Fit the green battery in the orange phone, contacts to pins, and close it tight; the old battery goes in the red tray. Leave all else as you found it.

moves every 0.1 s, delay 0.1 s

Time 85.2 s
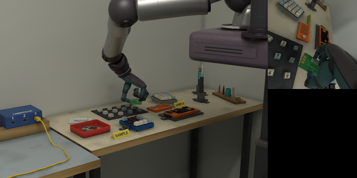C514 R503608629492600499598508518024t516520607i517573608m506545563r490543556l478542551e491510548

R571500515499554503500e514498560
R569500515500549502500e517499558
R570500515500544502500e521501558
R570501515500542501500e525502558
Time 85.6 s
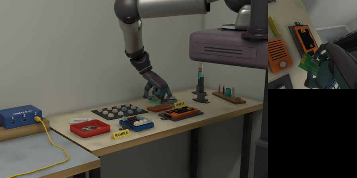C514 R522608634490599504593511466024t516520607i517573608m506545563r490543556l478542551e494509562

R565504514500540501500e528504556
R556508512500536500500e529507551
R538515508500525500500e524510537
R522520504e517515522
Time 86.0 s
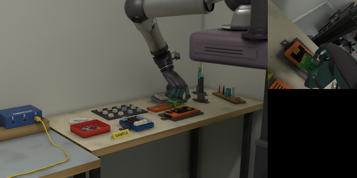C514 R545610639492599508566512426024t516520607i517573608m506545563r490543556l478542551e504511583

R509517501
hold
hold
R501500499500500500500
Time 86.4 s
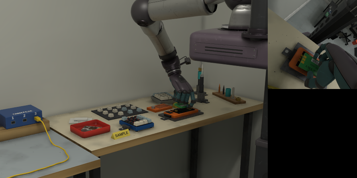C514 R548615640492599509560512421024t516520607i517573608m506545563r490543556l478542551e506514585

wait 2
R501499500
R501500500t502518493i502483494
R502503498
R502506496
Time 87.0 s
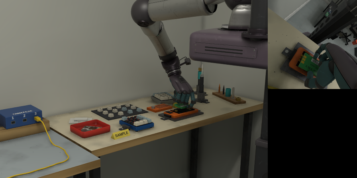C514 R548615640492599509560512421024t517520607i516574608m506545563r490543556l478542551e506514585

R502507496
R501506498
R502503499
R504501499
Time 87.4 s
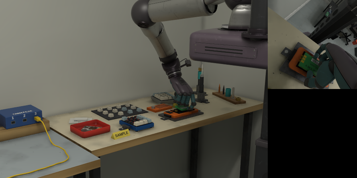C514 R548617639492599509560512421024t518520607i516574608m506545563r490543556l478542551e506515585

R506500498501500500500
R506501498502501498500
R505501499501501496500
R504502499499501494500
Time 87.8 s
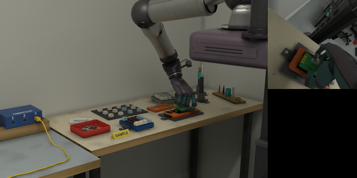C514 R549617639493599510560512421024t516521607i516574608m506545563r490543556l478542551e506515585

R503502499496500494500
R503503499494500494500
R502504500494500495500
R502504500
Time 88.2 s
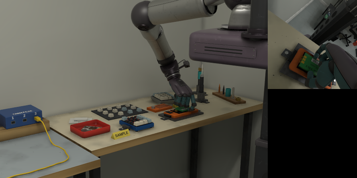C514 R549618639499600507561506421024t516520607i516574608m506545563r490543556l478542551e507518585

R501505500
R501506499
hold
hold
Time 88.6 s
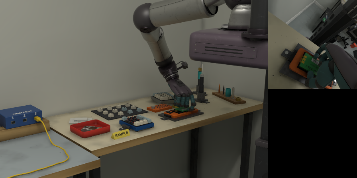C514 R549618639502600504561502421024t516521607i516574608m506545563r490543556l478542551e508519586

hold
R501503500t501509497i502490497
R501501500t500500501i500499500
R501499501t500498500i500502500
R501498500t499496500i499504500
R501493500t498494501i499505501m500499503r500499502l500499501
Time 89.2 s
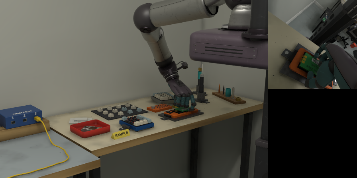C514 R549619639502600504561502421026t516519607i516576608m506545563r490543556l478542551e508519586

R501488500499500501500t499496501m500499507r500498506l501497503
R501480500498500501500t501498501i500501500m500498508r500499504l500499504e497490500
R501475500497500501500t501500500m500499507r500499503l501499503e497488500
R501475500r500499505l501500505
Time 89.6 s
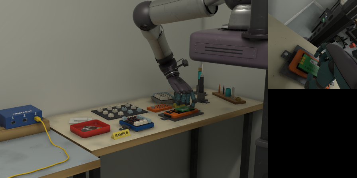C514 R549614639501600502561501421032t516515608i516579609m506543571r490541560l478540554e507516586

R501478499498500501500i500499500m500500503
R501486500r500500504l500500504
R501492500
hold
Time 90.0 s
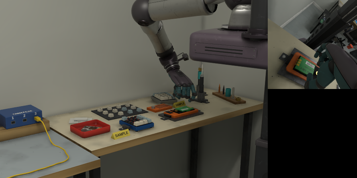C514 R549608639500600500561500421031t516515607i516579608m506543574r490540565l478539559e507513586

hold
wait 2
Rt501499504i500503505m500500504
Rt503492512i502512514m499505523
Rt501482515i504521515m499529543
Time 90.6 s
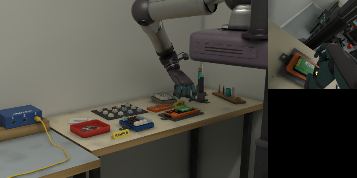C514 R549608639500600500561500421036t517512613i516584616m506543582r490540566l478539559e507513586

Rt498477511i505521509m500552543
Rt499483504i506510503m501555526
Rt499491500i505505500m502534507
Rt499496499m501516500
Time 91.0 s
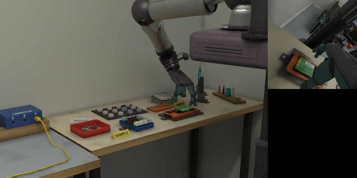C514 R549608639500600500561500421096t516490624i523604625m506600626r490540566l478539559e507513586

hold
hold
R497499502500489500500t500508501i500492500m500491500
R494500504500477500500t500512501i500488500m500488500
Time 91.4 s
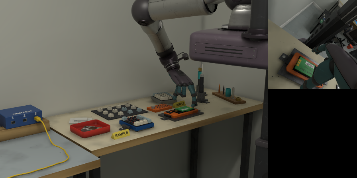C514 R549608639500600500561500421096t515488623i524604625m506605625r490540566l478539559e507513586

R489500507500461500500t500514501i500488500m500488500e481506468
R485500509500450500500t500504501i500501500m500499500e477507459
R483500510500442500500t500511501i500496501m500494500r500500499l501500499e475506451
R483500511500438500500t500504500i500495500r500500501l501500500
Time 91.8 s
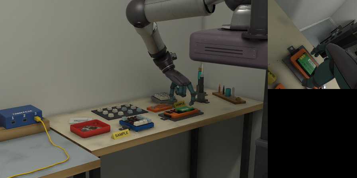C514 R546608641500600500588500452079t515501625i524594626m506594625r490540566l478539559e502514579

R483499511500437499500t500501499i500497500m500495500
R483499510501437499500t500500499i500498499m500498500r500500501
R484500510501437499500t500510500i500496500m500494500r500500499l500500499e486487465
R485500509501437500500t500501500i500499500m500499500r500500499l500499500e490475479
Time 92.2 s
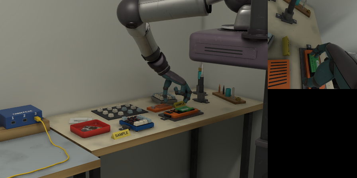C514 R540609645499600500598501519068t515505624i524588625m506588625r490540566l479539559e495514564

R487501509501437500500e497457504
R489501508501439500500i500501500l500500501
R492501508501441499500r500500501
R491500508501443499500e565408603
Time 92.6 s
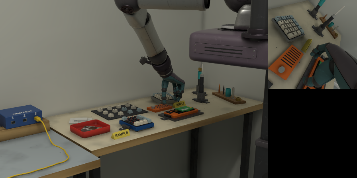C514 R536610648500600498558502582067t515506624i524588626m506587625r490540566l479539560e496494569

R486498510501443500500e583427603
R478498513501440502500e589453589
R472500515501438503500e590473576
R468503518501437503500e587489564
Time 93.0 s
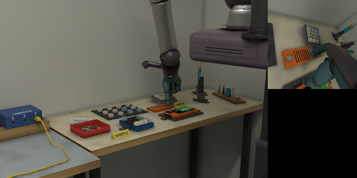C514 R532610650502600499506501600067t515506624i524588626m506588625r490540566l478539560e514477593

R471504518501443503500e581499552
R478504515500452502500e573504541
R488503510500467502500e555505528
R496502505500481501500
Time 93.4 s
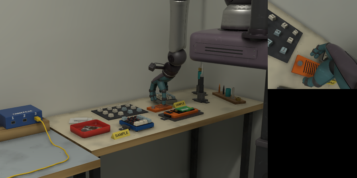C514 R522612656501600500444500583067t515506624i524588626m506588625r490540566l478539560e543475613

hold
hold
hold
hold
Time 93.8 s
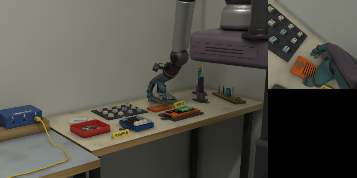C514 R522612657500600500438500579067t515506624i524588626m506588625r490540566l478539560e547476614

R501506499
R501512498
R501518498
R500518499t500505500i500496500m500495500
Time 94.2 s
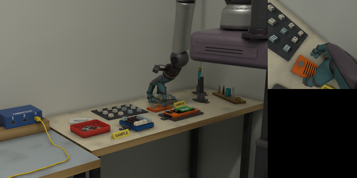C514 R522615656500600500438500579067t515506624i524588626m506588625r490540566l478539560e547477615

R500514499
R500508499t500505500i500496500m500495500
Rt500504500i500496500m500495500
Rt500504500i500495500m500495500
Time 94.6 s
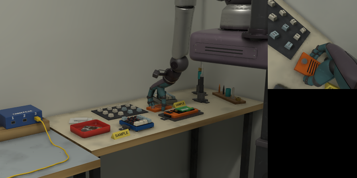C514 R522619656500600500438500579057t515510624i524583626m506582625r490540566l478539560e546482616

Rt500499500i500495500m499500500
Rt500501500i500500499m500499500
Rt500507500i500499500m500497500r500500499l500500499
Rt501514499i499496500m500494499r500500497l501500497
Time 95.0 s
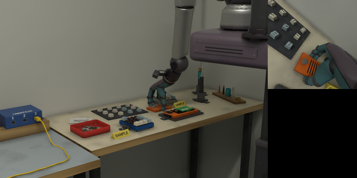C514 R522619656500600500438500579056t515510624i524581625m506581625r490540566l478539560e546482616

Rt501516499i499493500m500493499
Rm500492498r500500497l501501497
R500500498t501515498i500492499m500491498r500500497l501500497
Rr500500497l501500498
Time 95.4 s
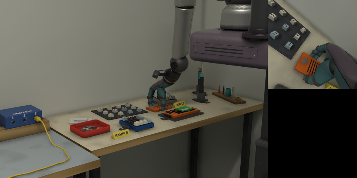C514 R522619656500600500438500579053t515512625i523581626m506581625r490540563l479540556e546482616

Rt500515498r500500497l500500498
hold
Rr500501497l500500498
hold
Rr500501498l500501498
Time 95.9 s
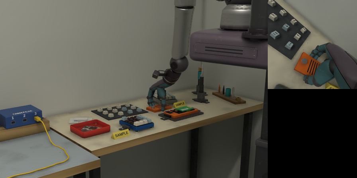C514 R522619656500600500438500579053t515512624i524580625m506580625r490540559l479540553e546482615

Rt501512499i499494500m500493499r500501498
R501498499t501510499i499495500m500494499
R501494499t501509499m500495499r500501499l500501499
R500486500t500508499i500496499r499502499
R500478500m500496499r499501500l500501500
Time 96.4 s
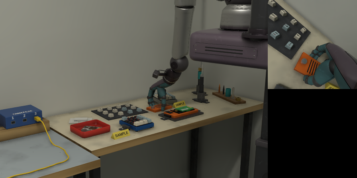C514 R522619656500600500438500579054t515511624i523580626m506580625r490542556l478541551e546482615

R500473499t500507500i500497500
R501477499r500500501l501500501
R501485499r500500502l501499501
Rt500507500l501499502
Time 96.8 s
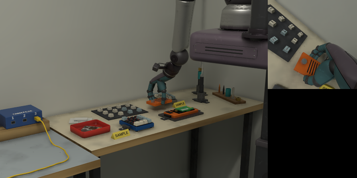C514 R522611656500600500438500579054t515511624i524580626m506580625r490542557l478541552e547474614

Rm500497500
Ri500498500
Rr500499501
hold
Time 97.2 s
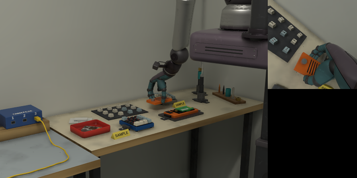C514 R522610656500600500438500579055t515511625i524581626m506581626r490542559l479541553e547474614

R504498496
R510498491t500506499
R520497483499500501500
R530496475
R538495468499500502500
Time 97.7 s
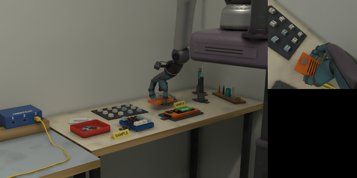C514 R524610654500600500438500579055t515511624i524581626m506581626r490541559l479541554e548473614

R543495462499500502500
R544496462
R540497465498501501500
R532502473
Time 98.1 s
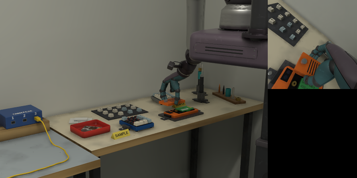C514 R537609644498600499438499579055t515511624i524581626m506581626r490541559l479541554e554470615

R520508482
R511511489
hold
hold
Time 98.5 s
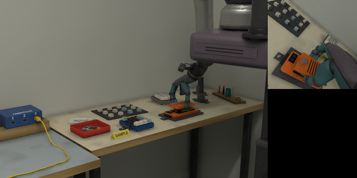C514 R545610636498600498439500579055t515511624i524581626m506581626r490541559l479541554e558472616

hold
hold
R501501499501500500500
R501502499503500500500
R501503498t501506500m499496499
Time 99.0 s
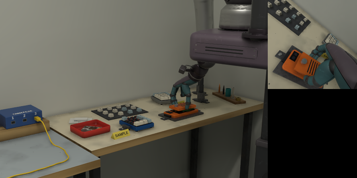C514 R545612636498600498439500579055t515511624i524581626m506581626r490541559l479541554e558473617

R501503498
hold
hold
hold
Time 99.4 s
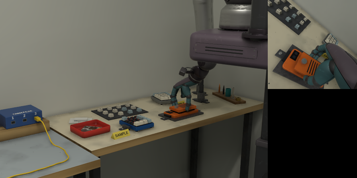C514 R545613636498600500439499579055t516511624i524581626m506580625r490541559l479541554e557474617

R500499500499499500500
R500498500498498501500
hold
R500499500
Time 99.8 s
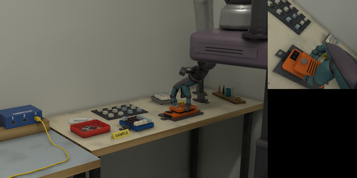C514 R545613636497600499438499579055t516511624i524581626m506580625r490541559l479541554e558474617

hold
hold
R500500499
hold
R501500499
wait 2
Rt499506500m501497500
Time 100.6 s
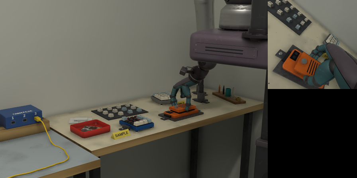C514 R545613636497600498438500578055t516511624i524581626m506580625r490541559l479541554e559474617

hold
R500500499
R500501499
R500502499
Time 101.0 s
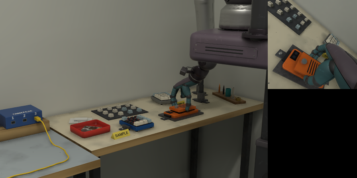C514 R545613636497600498438500578055t515511624i524581626m507581626r490541559l479541554e559474617

R501502499
R501502499
R501502499
R501502499
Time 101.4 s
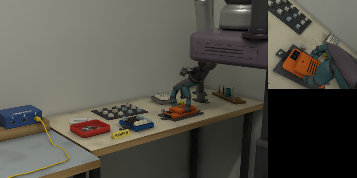C514 R545614636497600498438500578055t515511624i524581626m507581626r490541559l479541554e559475618

R501502499
hold
hold
hold
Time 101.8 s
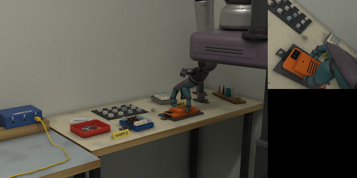C514 R545614636497600498438499578055t515511624i524581626m507581626r490541559l479541554e559476618

Rt501504500m500498500
R500499499t500501500i500499500m500499500
Rt500498500i500502500m500502500
R500497499t500496500i500504500m500504500
R500491499t500496500i500505500m500505500
R500485499t500498500m500504500r500500501l500500501
R501480499r500500502
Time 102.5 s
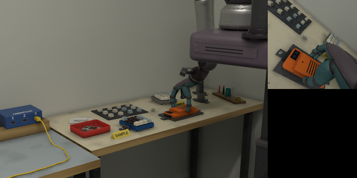C514 R545613636497600498438500578063t515507624i524585626m507585626r490541559l479541554e559475618

R501479499l500500503
R501485499r500500502l500500503
R500491499r500500502l500500502
Rr500500502l500500502
